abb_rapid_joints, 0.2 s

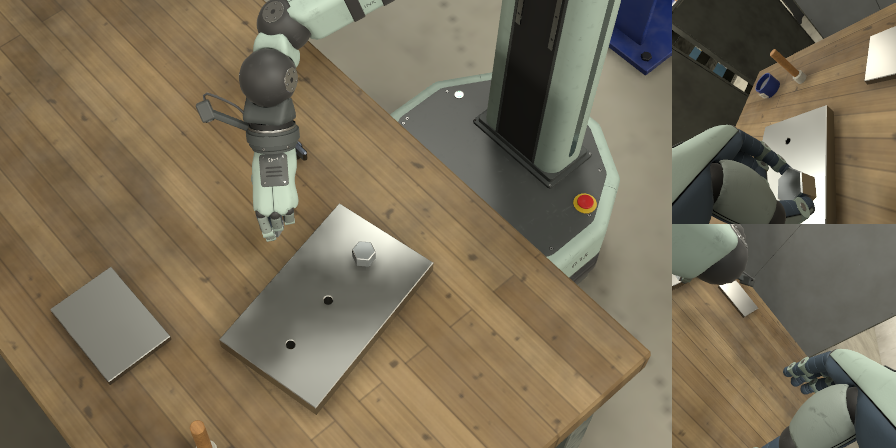R joints 156 22 69 104 74 -23 -10, 456 -93 303, 0 0 -100, 100 0 0, 81, tips 13 -10 103, 18 89 104, 3 90 105, -11 90 102. L joints 122 -15 9 55 48 -40 31, 661 172 109, 1 0 -100, -59 -80 -1, 12, tips 13 -23 104, 13 -57 105, 5 -38 53, -8 -36 47. Torso joints 673. Camera 1050 820 1353, -31 -41 -86, -76 65 -3
T_ROB_R: MoveAbsJ [155.6,22.4,69.0,103.8,74.5,-23.2,-10.3], vmax, fine, tool0;
T_ROB_R: g_MoveTo 80.6;
T_ROB_R: Set_thumb [12.5,-10.3,103.3];
T_ROB_R: Set_index [17.8,89.0,104.3];
T_ROB_R: Set_middle [3.3,89.6,105.3];
T_ROB_R: Set_ring [-10.6,89.9,102.2];
T_ROB_L: MoveAbsJ [121.8,-15.4,9.4,54.6,48.5,-39.9,31.3], vmax, fine, tool0;
T_ROB_L: g_MoveTo 12.1;
T_ROB_L: Set_thumb [12.8,-22.5,104.1];
T_ROB_L: Set_index [12.9,-56.9,104.9];
T_ROB_L: Set_middle [5.3,-37.6,53.0];
T_ROB_L: Set_ring [-8.3,-35.6,47.3];
Set_torso [672.6];

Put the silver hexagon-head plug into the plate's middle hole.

T_ROB_L: MoveAbsJ [114.4,-15.5,-0.7,43.3,54.3,-51.8,35.3], vmax, fine, tool0;
T_ROB_L: g_MoveTo 0.0;
T_ROB_L: Set_thumb [14.6,-42.2,97.1];
T_ROB_L: Set_index [15.7,-38.0,98.4];
T_ROB_L: Set_ring [-8.3,-35.7,47.1];
